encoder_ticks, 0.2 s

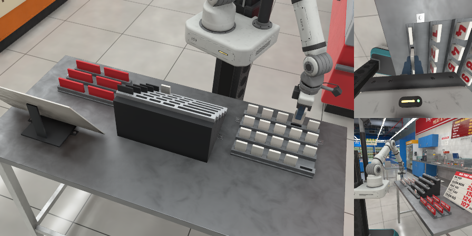R joints -67 45 96 0 39 137, 282 527 68, 0 0 -100, 94 34 0, 7. Torso joints 533. Base. Camera 1303 768 957, -56 -44 -70, -64 77 3
1284,2555,3143,2048,2492,3609,7,533,0,0,2048

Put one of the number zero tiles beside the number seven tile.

1296,2495,3164,2049,2531,3596,0,533,0,0,2048
